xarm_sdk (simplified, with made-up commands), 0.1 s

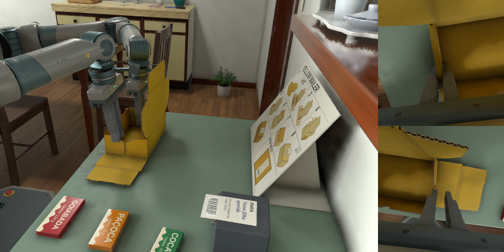R 656 -149 90, 12 6 -99, -2 -100 -6, 17. L 651 87 22, 0 -3 -100, -2 -100 3, 9. Base. Camera 975 -923 541, -13 88 -45, 99 16 4
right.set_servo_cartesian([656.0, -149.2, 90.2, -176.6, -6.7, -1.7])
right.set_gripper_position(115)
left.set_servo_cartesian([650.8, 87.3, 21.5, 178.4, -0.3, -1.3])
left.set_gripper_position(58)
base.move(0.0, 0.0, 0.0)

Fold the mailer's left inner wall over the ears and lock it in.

right.set_servo_cartesian([651.0, -209.3, 93.3, -168.5, -4.2, -2.0])
left.set_servo_cartesian([651.7, 87.4, 12.7, 175.0, 0.0, -1.3])
left.set_gripper_position(31)
base.move(0.0, -0.1, 0.0)
